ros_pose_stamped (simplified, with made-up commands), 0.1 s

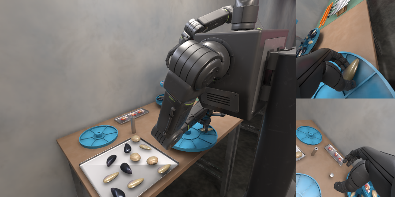R 413 -121 413, 0 0 -100, 98 17 0, 49, tips 13 9 104, 20 70 105, 5 70 105, -8 34 55, -18 33 50. L 247 -205 60, -5 7 -100, -55 83 8, 33, tips 13 -15 105, 20 -61 105, 5 -61 105, -8 -34 52, -18 -33 47. Base. Camera -157 557 566, 71 -61 -35, -66 -75 -5
right_pose: {position: {x: 0.4130, y: -0.1207, z: 0.4126}, orientation: {x: 0.642, y: 0.766, z: 0.001, w: 0.000}}
right_gripper: {position: 0.0489}
right_thumb: {thumb_x: 0.0126, thumb_y: 0.0085, thumb_z: 0.1043}
right_index: {index_x: 0.0200, index_y: 0.0700, index_z: 0.1050}
right_middle: {middle_x: 0.0054, middle_y: 0.0701, middle_z: 0.1052}
right_ring: {ring_x: -0.0084, ring_y: 0.0339, ring_z: 0.0551}
right_little: {little_x: -0.0180, little_y: 0.0327, little_z: 0.0498}
left_pose: {position: {x: 0.2469, y: -0.2052, z: 0.0596}, orientation: {x: 0.289, y: -0.957, z: -0.038, w: 0.012}}
left_gripper: {position: 0.0333}
left_thumb: {thumb_x: 0.0131, thumb_y: -0.0151, thumb_z: 0.1049}
left_index: {index_x: 0.0204, index_y: -0.0610, index_z: 0.1051}
left_middle: {middle_x: 0.0053, middle_y: -0.0609, middle_z: 0.1051}
left_ring: {ring_x: -0.0079, ring_y: -0.0341, ring_z: 0.0517}
left_little: {little_x: -0.0179, little_y: -0.0333, little_z: 0.0469}
base: {forward: 0.0000, left: 0.0000, turn_left: 0.000}

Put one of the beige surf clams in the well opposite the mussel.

right_pose: {position: {x: 0.4134, y: -0.1207, z: 0.4124}, orientation: {x: 0.642, y: 0.766, z: 0.000, w: 0.001}}
right_gripper: {position: 0.0493}
right_thumb: {thumb_x: 0.0128, thumb_y: 0.0087, thumb_z: 0.1042}
right_index: {index_x: 0.0200, index_y: 0.0702, index_z: 0.1050}
right_middle: {middle_x: 0.0054, middle_y: 0.0703, middle_z: 0.1052}
right_ring: {ring_x: -0.0084, ring_y: 0.0338, ring_z: 0.0552}
right_little: {little_x: -0.0178, little_y: 0.0327, little_z: 0.0499}
left_pose: {position: {x: 0.2471, y: -0.2052, z: 0.0597}, orientation: {x: 0.289, y: -0.956, z: -0.038, w: 0.013}}
left_gripper: {position: 0.0369}
left_thumb: {thumb_x: 0.0132, thumb_y: -0.0140, thumb_z: 0.1047}
left_index: {index_x: 0.0204, index_y: -0.0632, index_z: 0.1051}
left_middle: {middle_x: 0.0053, middle_y: -0.0630, middle_z: 0.1050}
left_ring: {ring_x: -0.0080, ring_y: -0.0342, ring_z: 0.0519}
left_little: {little_x: -0.0173, little_y: -0.0333, little_z: 0.0478}
base: {forward: 0.0000, left: 0.0001, turn_left: 0.000}
